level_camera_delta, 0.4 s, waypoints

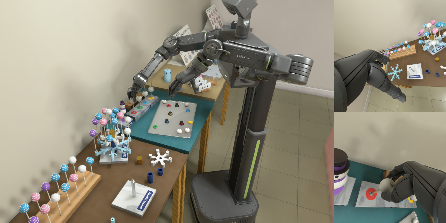R -223 931 1538, 0 100 0, -60 0 80, 31, tips 12 18 104, 20 62 105, 5 62 105, -8 36 47, -19 35 43. L 65 527 921, 0 100 0, 99 0 16, 81, tips 13 10 103, 18 -89 104, 3 -90 105, -11 -90 102, -24 -88 86. Base. Camera 1058, 0 56 83, 100 0 0

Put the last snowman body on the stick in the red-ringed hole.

R500512501500499500486t502518495i500492498m500490497r500500500l500499500 L500500500 B500500500
